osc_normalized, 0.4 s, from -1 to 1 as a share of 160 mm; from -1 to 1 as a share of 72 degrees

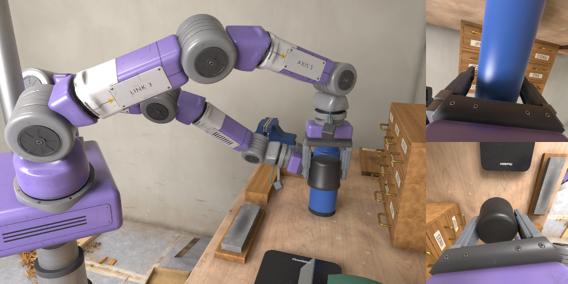R 603 -295 189, 2 1 -100, -84 54 -1, 73. L 725 -201 135, 77 -60 -21, 62 79 0, 94. Camera 57 -859 530, 39 86 -33, 91 -42 -1

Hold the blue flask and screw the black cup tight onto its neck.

[-0.099, 0.087, 0.432, -0.012, 0.007, 0.612, -0.35, 0.006, -0.004, -0.002, 0.000, 0.000, 0.000, 0.17]
